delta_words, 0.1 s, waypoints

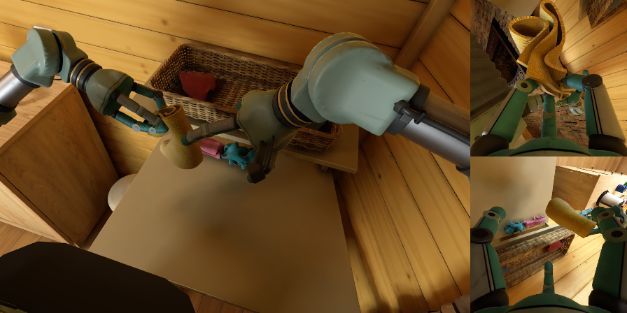R 17 365 321, -48 82 32, -58 -57 58, 140, tips 0 -78 146, 67 39 146, -67 39 147. L -118 405 388, 85 39 -34, 41 -8 91, 3, tips 0 19 146, 4 -1 148, -5 -1 149. Base. Camera 874, 6 79 61, 100 -7 0

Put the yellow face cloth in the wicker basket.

R right 5 down 2 near 1 tipaway 1 ccw 5 tipright 4 open 1t500501500i501501500m499500500 L left 3 up 1 away 6 tipaway 6 cw 4 tipleft 7 open 48t500467478i458523452m543523451 B500500500
